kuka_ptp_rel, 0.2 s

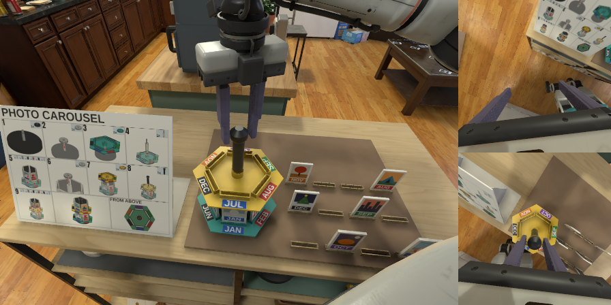R joints 106 45 -87 102 -76 101 -114, 443 -203 1072, 0 0 -100, -12 -99 0, 44. L joints -15 132 29 95 131 -94 23, 403 362 1175, 0 0 -100, 0 -100 0, 128. Torso joints 376. Base. Head -26 44. Camera 144 -36 1349, 65 -32 -69, -44 -90 0

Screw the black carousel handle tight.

R: GRIP(26.0)
